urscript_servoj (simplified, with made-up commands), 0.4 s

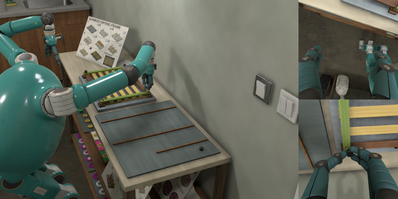R joints 122 30 -72 46 93 -94 -35, 656 -36 82, 1 4 -100, 22 97 4, 7, tips 0 -12 145, 12 12 146, -12 14 146. L joints 125 130 -69 131 -60 104 -56, 291 404 190, 0 0 -100, 0 -100 0, 126, tips 0 75 145, 12 -74 147, -12 -74 147. Torso joints 353. Base. Camera -344 -1458 958, 51 71 -48, 82 -58 0
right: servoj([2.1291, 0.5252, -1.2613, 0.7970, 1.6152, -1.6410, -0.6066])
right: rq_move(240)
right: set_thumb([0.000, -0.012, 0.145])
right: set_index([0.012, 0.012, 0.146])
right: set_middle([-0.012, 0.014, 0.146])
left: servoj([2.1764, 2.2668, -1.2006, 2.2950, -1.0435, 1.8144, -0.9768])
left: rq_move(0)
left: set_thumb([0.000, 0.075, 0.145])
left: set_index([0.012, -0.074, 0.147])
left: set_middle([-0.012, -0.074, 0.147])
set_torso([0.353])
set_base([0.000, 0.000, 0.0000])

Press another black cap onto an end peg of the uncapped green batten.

right: servoj([2.1109, 0.5663, -1.2554, 0.8864, 1.6143, -1.6367, -0.5614])
right: rq_move(255)
right: set_thumb([0.000, -0.003, 0.141])
right: set_index([0.012, 0.004, 0.144])
right: set_middle([-0.012, 0.005, 0.143])
